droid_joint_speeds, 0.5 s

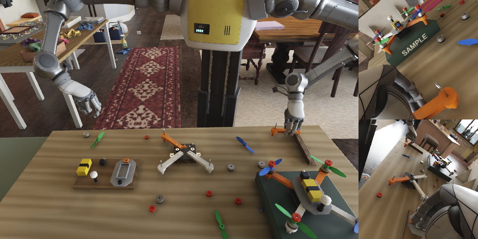R joints 62 83 -100 88 -34 53 66, 490 -400 1039, 1 -1 -100, -12 99 -1, 31, tips 15 27 134, 25 74 136, 7 74 135, -11 43 71. L joints -31 75 -72 117 -61 -59 136, 95 385 858, 0 -1 -100, -96 -27 0, 17, tips 16 -32 134, 26 -65 136, 7 -65 135, -11 -43 71. Torso joints 917. Base. Camera 1029 220 1532, -74 -31 -59, -37 93 -3

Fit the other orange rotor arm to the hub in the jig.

[0.00, 0.00, 0.00, 0.00, 0.00, 0.00, 0.00, 0.70, 0.000, 0.000, 0.000, 0.000, 0.000, 0.000, 0.000, 0.000, 0.000, 0.000, 0.000, 0.000, -0.03, 0.16, 0.00, 0.26, -0.02, -0.01, -0.19, 1.00, 0.001, -0.024, -0.010, -0.003, 0.014, -0.007, -0.001, 0.013, -0.007, 0.000, 0.000, -0.009, 0.000, 0.000, 0.000, 0.000]
